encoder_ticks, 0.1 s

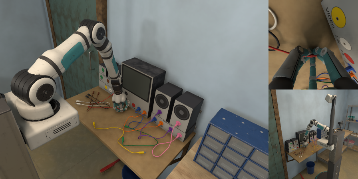R joints -13 61 95 -22 21 120, 599 91 16, 9 -12 -99, 5 -99 12, 16, tips 0 -13 146, 9 -4 145, 13 17 146, -9 9 146, -15 -4 146. Torso joints 894. Base. Camera -96 -623 853, 63 55 -55, 69 -72 7
1900,2738,3133,1802,2292,3409,16,0,-13,146,9,-4,145,13,17,146,-9,9,146,-15,-4,146,894,0,0,2048

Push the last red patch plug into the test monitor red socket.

1912,2736,3129,1870,2304,3333,0,0,6,133,-17,5,125,-5,-6,128,10,-14,125,12,3,126,893,0,0,2048
